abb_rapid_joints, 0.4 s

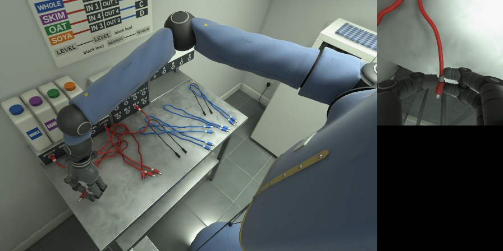R joints 89 -3 -107 85 -60 2 -20, 678 313 67, -3 22 -98, -95 -32 -4, 6, tips 0 -14 157, 15 13 159, -15 16 160. Torso joints 804. Base. Camera 244 391 898, 31 -55 -77, -80 -59 10
MoveAbsJ [88.8,-3.0,-107.5,85.1,-59.9,2.0,-20.3], vmax, fine, tool0;
g_MoveTo 6.0;
Set_thumb [0.0,-14.1,156.9];
Set_index [15.2,13.2,159.4];
Set_middle [-15.2,15.6,159.7];
Set_torso [804.4];
Set_base [0.0,0.0,0.0];

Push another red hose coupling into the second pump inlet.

MoveAbsJ [87.7,11.5,-101.8,100.8,-60.9,-12.5,9.2], vmax, fine, tool0;
g_MoveTo 0.0;
Set_thumb [0.0,-5.4,152.4];
Set_index [15.2,6.6,155.6];
Set_middle [-15.2,6.2,155.3];
Set_base [0.0,0.1,0.0];
